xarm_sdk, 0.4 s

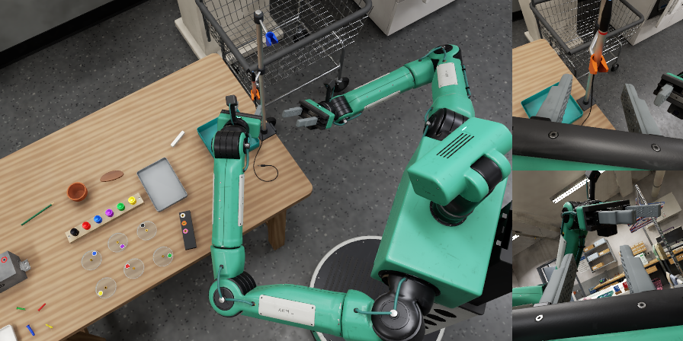R 487 -209 426, 49 69 53, 87 -40 -28, 50. L 610 -166 474, 16 -84 -52, -98 -18 -1, 56. Camera 268 472 1628, 19 -37 -91, -92 -38 -4
right.set_servo_cartesian([486.6, -208.9, 425.7, -28.0, -53.1, -91.9])
right.set_gripper_position(385)
left.set_servo_cartesian([609.9, -166.2, 474.2, -179.3, -58.8, -80.0])
left.set_gripper_position(432)

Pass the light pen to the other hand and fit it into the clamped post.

right.set_servo_cartesian([486.8, -209.1, 425.5, -28.2, -53.1, -91.7])
left.set_servo_cartesian([609.2, -160.6, 475.1, -179.5, -58.7, -80.0])
